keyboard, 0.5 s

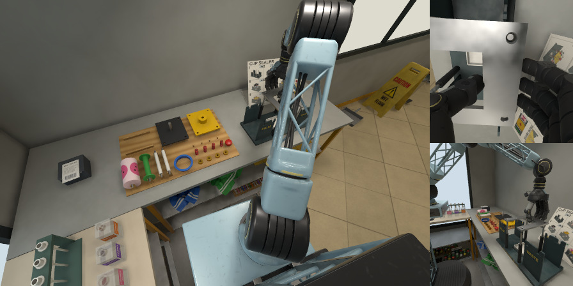R 360 660 879, 1 100 -2, -40 3 92, 46, tips 0 -36 175, 30 34 178, 0 34 178, -30 34 178. Base. Head -19 53. Camera 888, 0 80 60, 100 0 0

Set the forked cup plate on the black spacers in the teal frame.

> f7 x15
